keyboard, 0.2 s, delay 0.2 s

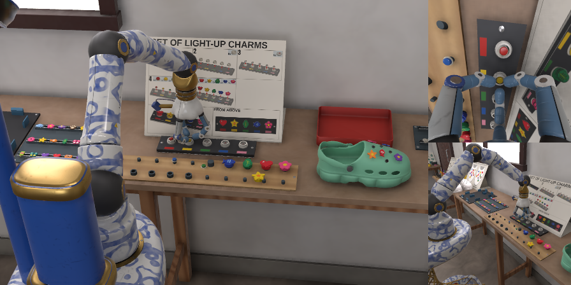R -127 1212 1735, -1 100 0, 55 1 83, 16, tips 0 -16 133, 14 8 133, -14 8 133. Base. Camera 1236, -3 58 82, 100 4 0

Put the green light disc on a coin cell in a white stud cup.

> d7 r7 s18 e6
